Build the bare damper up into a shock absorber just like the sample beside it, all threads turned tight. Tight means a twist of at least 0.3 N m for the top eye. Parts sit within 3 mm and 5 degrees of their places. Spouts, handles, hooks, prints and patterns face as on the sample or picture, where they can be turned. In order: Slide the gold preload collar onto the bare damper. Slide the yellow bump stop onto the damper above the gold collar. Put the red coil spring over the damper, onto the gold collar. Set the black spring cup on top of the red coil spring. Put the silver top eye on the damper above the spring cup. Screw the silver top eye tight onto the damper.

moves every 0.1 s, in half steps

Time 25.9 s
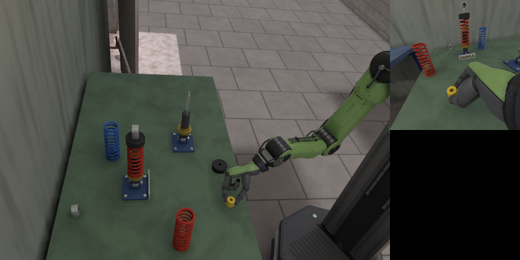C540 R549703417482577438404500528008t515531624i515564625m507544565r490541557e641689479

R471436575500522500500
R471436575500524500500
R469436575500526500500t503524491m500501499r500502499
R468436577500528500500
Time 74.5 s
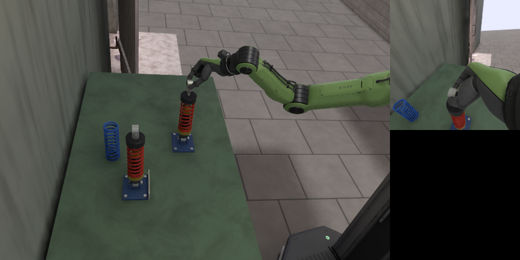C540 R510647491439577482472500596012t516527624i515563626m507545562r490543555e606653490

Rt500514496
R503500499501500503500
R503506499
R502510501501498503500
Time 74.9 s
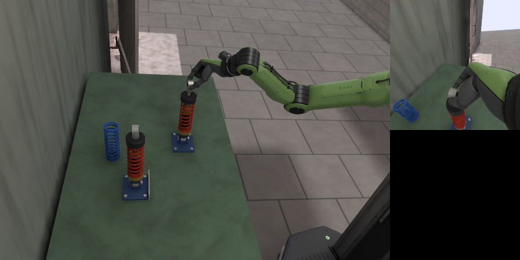C540 R510648491438576482472499596012t514527624i515563625m507545562r490543555e607654491

R500508500
R500510500
R500512500
R500514500
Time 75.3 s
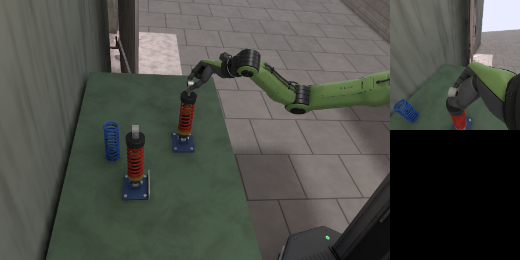C540 R510648491437576483472498596012t515527624i516563626m507545562r490543555e607654491

hold
hold
hold
R498504499
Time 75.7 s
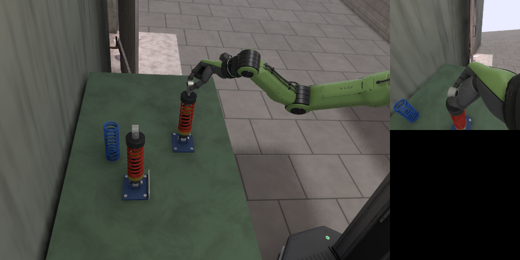C540 R510648491437576482472498596012t516527624i516563626m507545562r490543555e608654491

R498498499
R497494501
R500492500
R502492501500500500500
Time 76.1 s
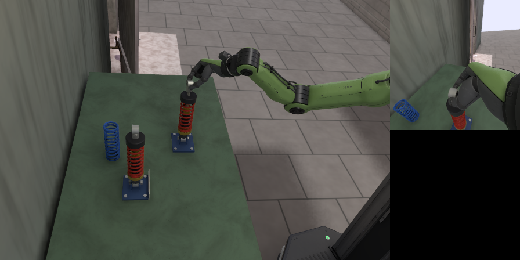C540 R510647491438576482472499596012t514527624i515563626m507545562r490543555e607654491

Rt503514496
hold
hold
R499504497
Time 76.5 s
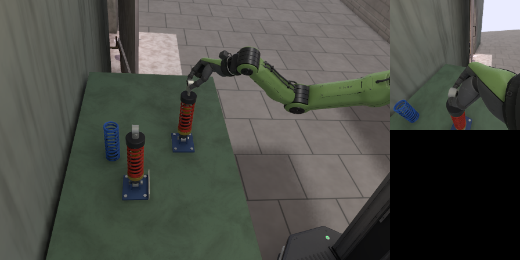C540 R510647491438576483472499596012t514527624i515563625m507545562r490543555e607653491

R500508496501498498500
R502512496
R501510498
R500512500
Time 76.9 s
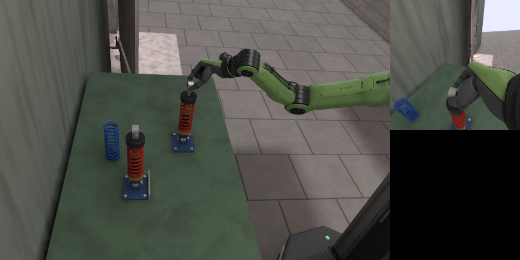C540 R510648490438576482471498596011t516527624i516563625m507545562r490543555e607654491

hold
R497512501
hold
hold
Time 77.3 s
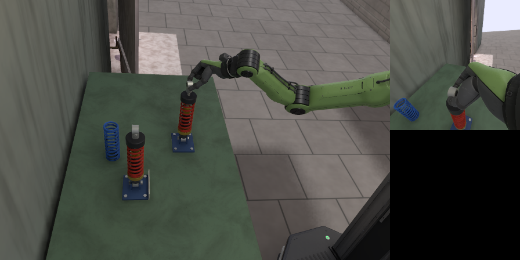C540 R510649490438576482471498596011t517528624i516563626m507545562r490543555e607654491

hold
R500504500
R500498500
R499494502
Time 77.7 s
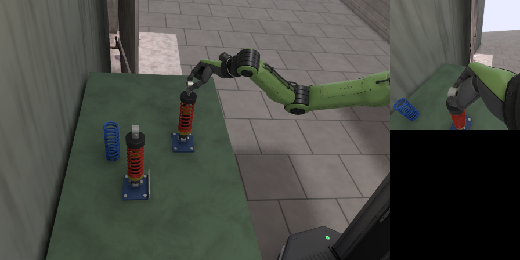C540 R510648490438577482471499596011t516527624i515563626m507545562r490543555e607654491

R499492502
hold
hold
R501498498
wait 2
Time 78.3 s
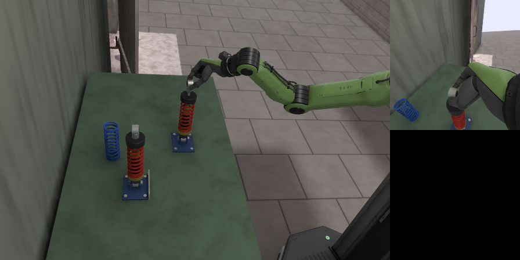C540 R510647491439577482471499596011t515527624i515563626m507545562r490543555e606654491

R500502500499500502500
R500506500501500503500
R502508501
R502508501
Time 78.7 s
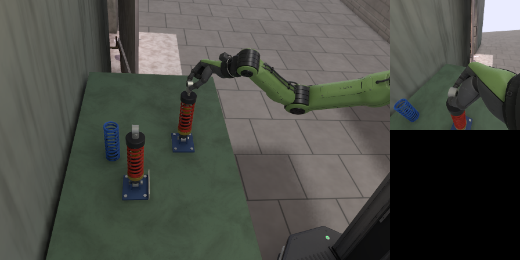C540 R510648491438576482471498596011t515527624i515563626m507545562r490543555e607654491

R500510500
R498512499
hold
Rt499513497
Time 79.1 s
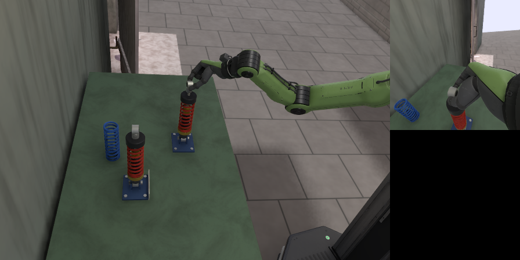C540 R510649491437576482471498596011t517528624i516563625m507545562r490543555e608655491

hold
R499510502
hold
R499504502
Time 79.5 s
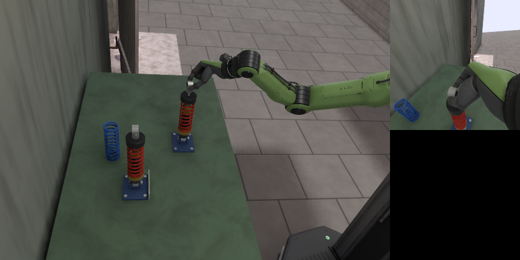C540 R510649491437576482471498596012t517527624i516563625m507545562r490543555e608655491

R500498500
R498494499
R498492499
R500492500
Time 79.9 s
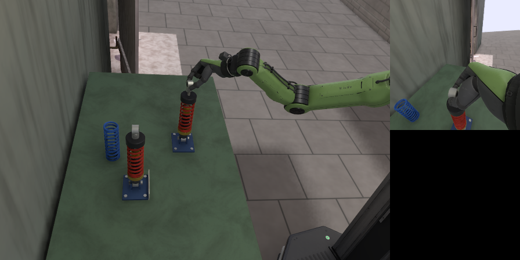C540 R510647491438576482471498596012t514527624i515563625m507545562r490543555e607654491

hold
hold
hold
R500504500
R500508500
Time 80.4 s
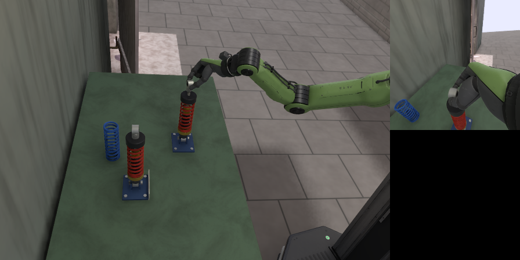C540 R510647491438576482471498596012t514527624i515563625m507545562r490543555e607654491

R500510500
R500510500
R500512500
R500514500501500498500
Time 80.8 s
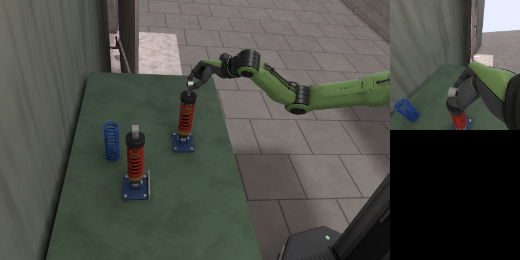C540 R510648491437576482471498596012t515527624i516562625m507545562r490543555e608654491

hold
hold
R499504502
R499498502
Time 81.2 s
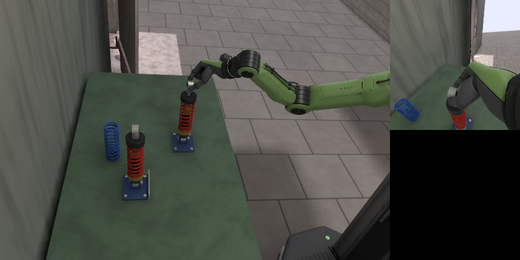C540 R510648491437576482470498596012t516527624i516562625m507545562r490543555e608654491

R497496501
R500492500
hold
hold
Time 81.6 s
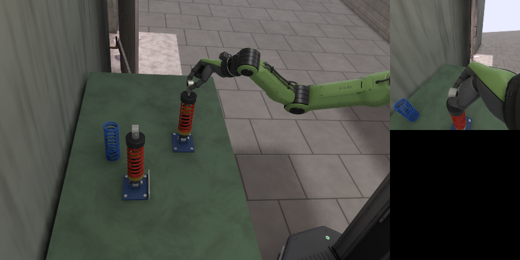C540 R510647491438576483471498596012t514527624i515562625m507545562r490543555e607654491

R500498500t503514496i502487496
hold
hold
hold
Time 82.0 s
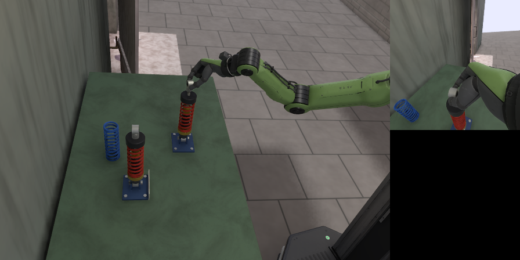C540 R510647491438576483471498596011t515527624i516563625m507545562r490543555e607654491

hold
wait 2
R502502501
R502506501501500498500
R502508501
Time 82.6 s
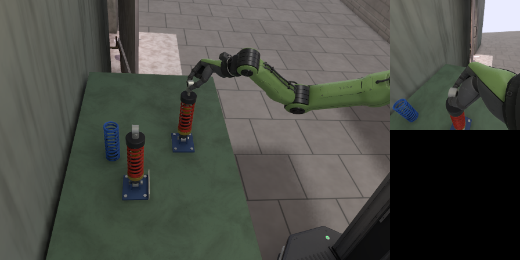C540 R510648491438577483471498596011t515527624i516563625m507545562r490543555e607654491

R501510498
R501512498
R500512500
hold
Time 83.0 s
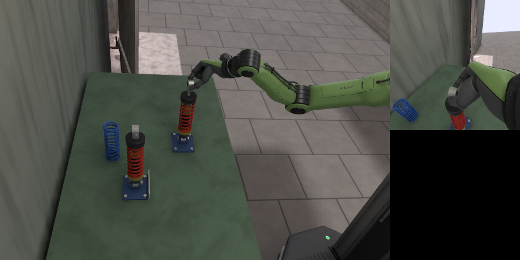C540 R510648491438576483471497596011t516528624i516563625m507545562r490543555e608654492

R498512499
hold
hold
R498504499501500498500
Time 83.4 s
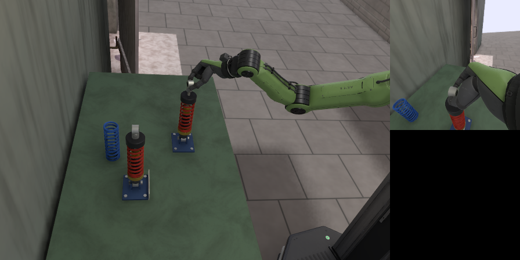C540 R510649491438576483470497595011t516528624i516563626m507545562r490543555e608654492

R498498499
R498496499
R500492500
hold
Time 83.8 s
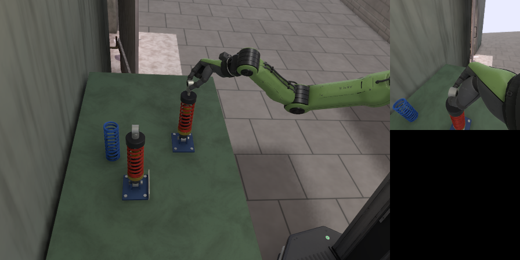C540 R510648491439577483470497595011t515528624i516563626m507545562r490543555e607654491

hold
R501498498
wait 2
R500498500498500499500
R498500499498502499500
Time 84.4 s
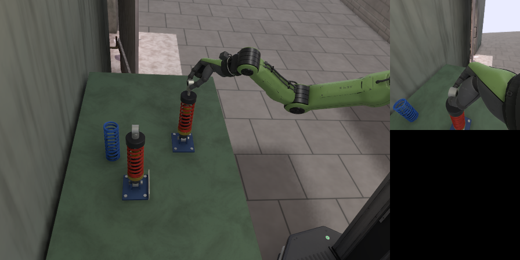C540 R510647491438577483470497595011t515528624i516563626m507545562r490543555e607654491

R499500497496502498500
R501500498496504500500
R500500500496504500500
R500500500496504498500
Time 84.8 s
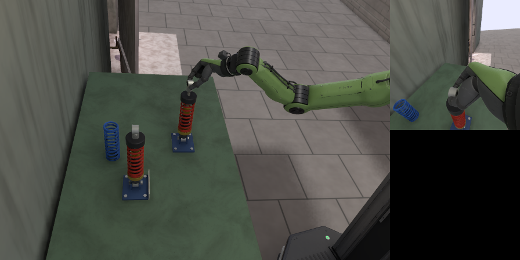C540 R510648491439577482473501596011t515528624i515563626m507545562r490543555e606653490

R501500498495504497500
R501504498494504499500
R501508498
R500512500
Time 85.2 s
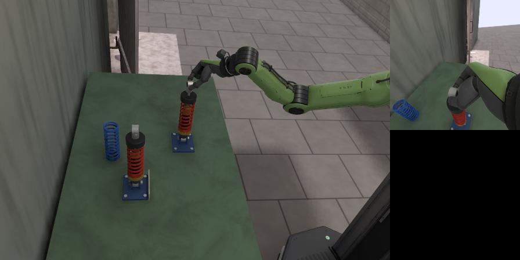C540 R510648491439577481476504597011t515528624i515563626m507545562r490543555e605653489

R500510500
R500512500
R500512500
hold
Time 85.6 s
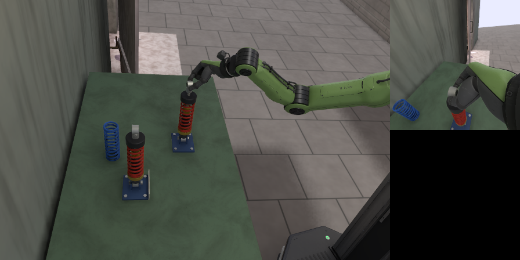C540 R510649490438576481475504597011t517528624i516563626m507545562r490543555e606654490

Rt500512497
R499510502499500497500
R499508502
R500500500
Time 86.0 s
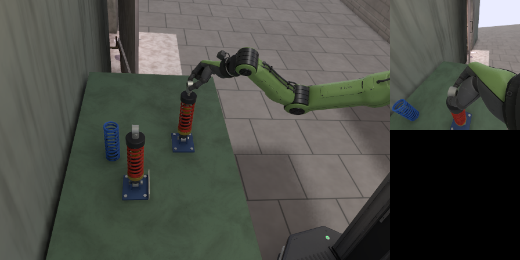C540 R510649490439577481476504597011t517528624i516563626m507545562r490543555e606653490

R500494500
R499492502498502499500
R500492500496504498500
R501492498494506499500
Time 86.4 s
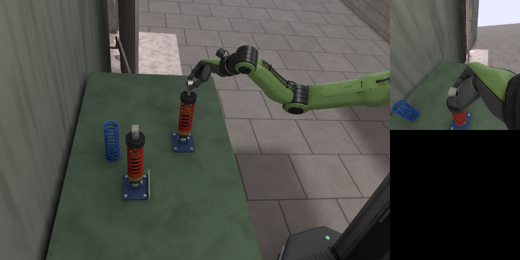C540 R510648491439577481477506597011t515528624i515563625m507545562r490543555e605652489

R500496500496506500500
R500500500496504500500
R500500500496504498500
R500498500495506497500
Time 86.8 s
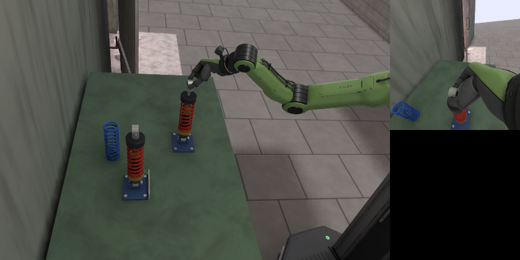C540 R510647491439577481481509598011t515528624i515563625m507545562r490543555e604652488

R501498498496506500500
R501500498496504500500
R502500501498504499500
R500498500498504499500
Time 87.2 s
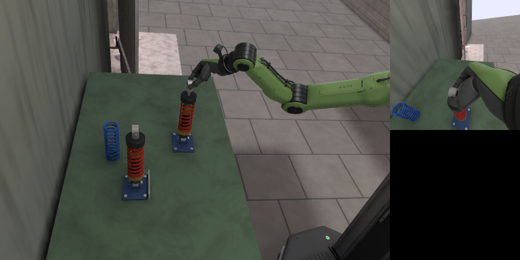C540 R510647491439577480484513598011t515528624i515563625m507545562r490543555e603651487

R500500500497502501500
R500500500497502501500
R502500501498502499500
R500498500498502499500
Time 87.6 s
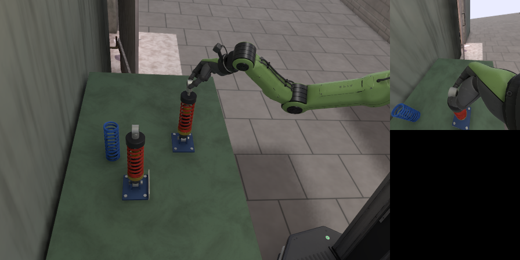C540 R510648491439576480486514598011t515528624i515563625m507545562r490543555e603651487

R501500498498502499500
R501500498497504501500
R500498500497504501500
R500498500498502499500
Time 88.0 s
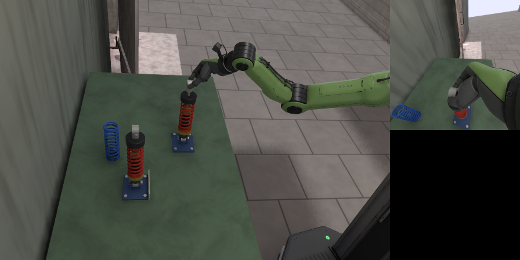C540 R510648491438576480488516598011t515528624i515563625m507545562r490543555e602650487

R501500498498502499500
hold
R502498501
hold
hold
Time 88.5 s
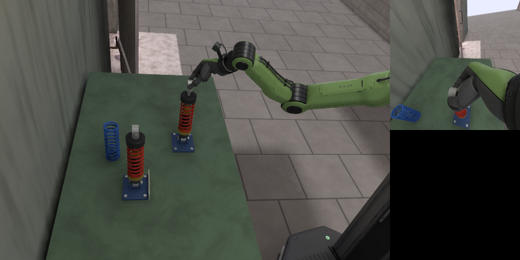C540 R510648491438576480489517598011t515528624i515563625m507545562r490543555e602650487

R500500500498502499500
R501502498
R501504498499502502500
R500508500499502502500
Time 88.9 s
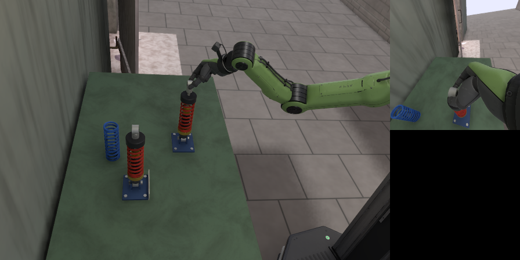C540 R510648491438576480491518598011t515528624i515563625m507545562r490543555e602650486

R502508501
R501510498
R501508498
R500506500
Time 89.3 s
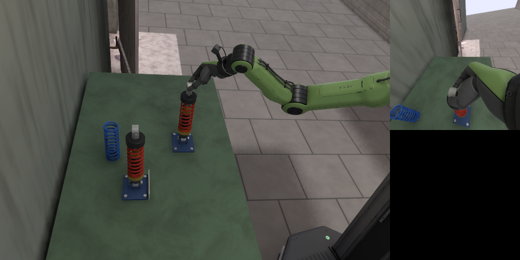C540 R510650491438576480491519598011t515528624i515563625m507545562r490543555e603651487

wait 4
Rt500509498i502489497
Rt500503499i501496499
Rt500499500i500501500
R503498499t500498500i499502500
R506494501500502500500t500497500i499503500
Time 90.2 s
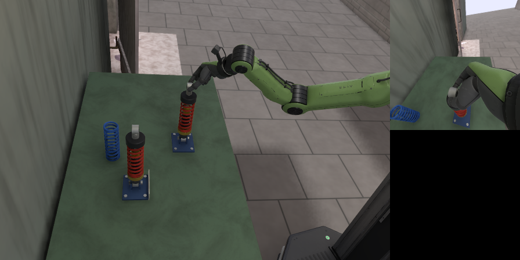C540 R510650491438576480491519598013t515526624i516565626m507545562r490543555e603652487

R512486504500504500500t500496500i500504500
R524470506500506500500t500490500i500511499m500499505r500498504
R537462504500508500500t500498501i500505500m500498507r500499505
R547482480t500492501i500510500m500498508r500499505
